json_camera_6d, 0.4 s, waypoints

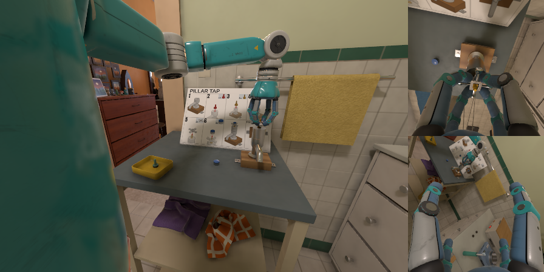R 452 -128 -258, -13 8 99, 97 -17 15, 126, tips 0 -73 123, 72 0 123, 0 72 123, -72 0 123. L 190 -48 457, -1 94 33, 76 -21 62, 19, tips 0 16 123, 17 0 122, 0 -16 122, -16 0 123. Head 55 19. Camera 267, 0 -94 -33
{"right": {"position": [0.452, -0.128, -0.258], "rotation": [-0.179, -0.982, 0.054, 0.975, -0.169, 0.146], "gripper": 0.126, "thumb": [0.000, -0.073, 0.123], "index": [0.072, 0.000, 0.123], "middle": [0.000, 0.072, 0.123], "ring": [-0.072, 0.000, 0.123]}, "left": {"position": [0.190, -0.048, 0.457], "rotation": [-0.655, -0.257, 0.711, 0.756, -0.209, 0.621], "gripper": 0.019, "thumb": [0.000, 0.016, 0.123], "index": [0.017, 0.000, 0.122], "middle": [0.000, -0.016, 0.122], "ring": [-0.016, 0.000, 0.123]}, "head": [0.952, 0.340]}

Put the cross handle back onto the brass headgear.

{"right": {"position": [0.452, -0.128, -0.257], "rotation": [-0.177, -0.983, 0.055, 0.975, -0.167, 0.144], "gripper": 0.126, "thumb": [0.000, -0.073, 0.123], "index": [0.072, 0.000, 0.123], "middle": [0.000, 0.072, 0.123], "ring": [-0.072, 0.000, 0.123]}, "left": {"position": [0.192, -0.049, 0.457], "rotation": [-0.655, -0.256, 0.711, 0.756, -0.210, 0.620], "gripper": 0.025, "thumb": [0.000, 0.020, 0.123], "index": [0.021, 0.000, 0.123], "middle": [0.000, -0.021, 0.123], "ring": [-0.019, 0.000, 0.123]}, "head": [0.952, 0.339]}
